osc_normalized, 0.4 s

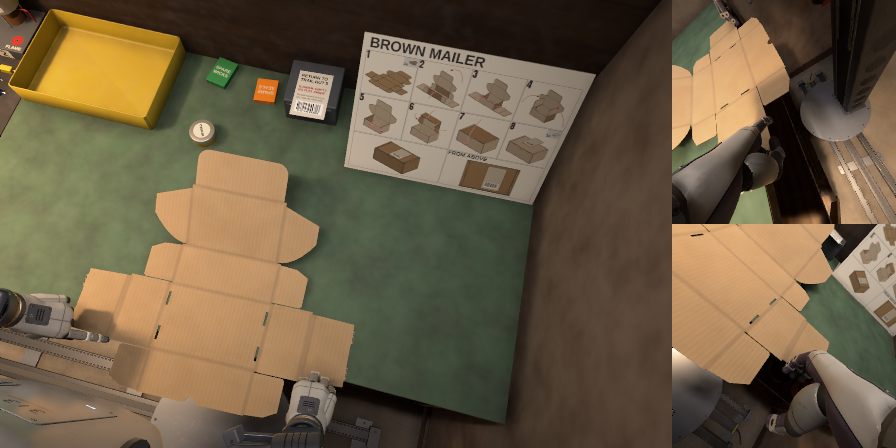R 161 -249 900, -26 -2 -97, 96 8 -26, 65, tips 15 15 126, 21 96 125, 4 96 124, -13 97 122, -28 97 106. L 186 268 892, -8 36 -93, -19 91 37, 0, tips 27 -84 88, 27 -143 97, 5 -40 64, -10 -38 59, -21 -38 54. Base. Camera 208 -292 1871, 32 7 -94, 25 -97 1

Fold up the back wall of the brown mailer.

[0.011, 0.014, 0.000, -0.001, -0.001, -0.033, -0.37, 0.000, 0.000, 0.000, 0.000, 0.000, 0.000, -0.007, 0.011, 0.012, 0.000, 0.000, 0.000, 0.000, 0.000, 0.000, 0.086, 0.009, 0.004, -0.001, 0.000, -0.037, 1.00, 0.000, 0.000, 0.000, 0.000, 0.000, 0.000, 0.000, 0.000, 0.000, 0.000, 0.000, 0.000, 0.000, 0.000, 0.000, 0.000, 0.000, 0.000]
